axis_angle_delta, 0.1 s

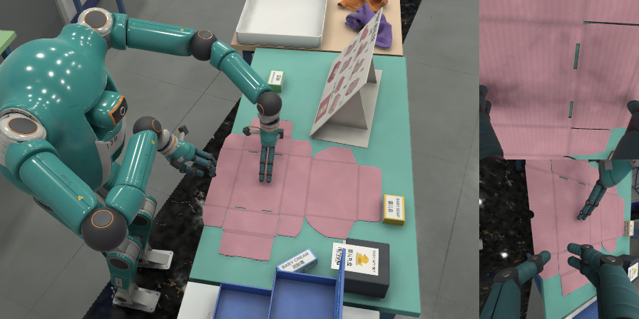R 426 -63 125, 50 20 -84, 86 -2 50, 25, tips 0 -22 145, 12 20 146, -12 20 146. L 586 118 6, 0 1 -100, 1 100 1, 126, tips 0 102 126, 12 -102 129, -12 -102 129. Base. Camera 750 -878 1139, -17 64 -75, 98 19 -6

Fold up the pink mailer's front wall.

right position: 0.0 0.0 0.0; gripper: 2.6; thumb: 0.0 0.0 0.0; index: 0.0 0.0 0.0; middle: 0.0 0.0 0.0
left position: 0.0 0.0 -0.4; thumb: 0.0 0.1 0.0; index: 0.0 0.0 0.0; middle: 0.0 0.0 0.0
base: 0.0 0.0 0.0
